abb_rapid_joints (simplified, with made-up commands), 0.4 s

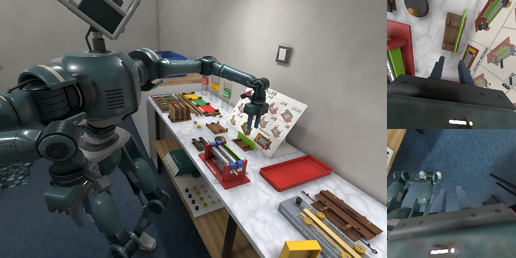R joints 95 96 -94 139 -89 90 28, 270 -346 174, 0 1 -100, 26 -96 -1, 25. L joints 90 56 -98 72 -87 82 -25, 534 407 132, 1 -1 -100, 66 75 0, 34. Torso joints 405. Base. Camera 623 -551 597, -34 81 -48, 91 41 4
T_ROB_R: MoveAbsJ [94.6,96.2,-93.7,139.3,-89.3,90.3,28.0], v10, fine, tool0;
T_ROB_R: g_MoveTo 24.8;
T_ROB_L: MoveAbsJ [90.0,55.5,-97.6,72.2,-87.3,82.3,-24.8], v10, fine, tool0;
T_ROB_L: g_MoveTo 33.6;
Set_torso [404.8];
Set_base [0.0,0.0,0.0];

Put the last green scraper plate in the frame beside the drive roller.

T_ROB_L: MoveAbsJ [85.5,55.0,-98.1,68.2,-87.8,77.8,-28.2], v150, fine, tool0;
Set_base [0.0,-0.1,0.0];
